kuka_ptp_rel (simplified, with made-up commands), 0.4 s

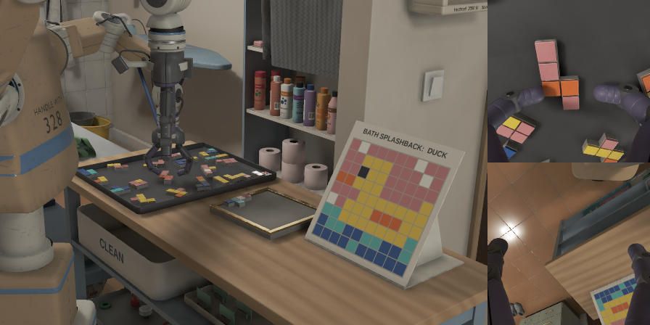R joints 155 29 -126 108 -76 51 67, 336 -268 358, 0 0 -100, 0 100 0, 126, tips 0 -74 146, 0 74 147. L joints 102 77 -127 102 -63 -3 -76, 286 507 19, 0 0 -100, 99 -16 0, 47, tips 0 32 130, 0 -32 131. Torso joints 523. Base. Camera 405 -1385 688, 5 95 -32, 100 -4 1

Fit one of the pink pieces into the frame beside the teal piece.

L: PTP_REL {A1 -0.23, A2 -0.02, A3 -0.07, A4 -0.19, A5 0.29, A6 -0.01, A7 -0.16}
L: GRIP(47.5)
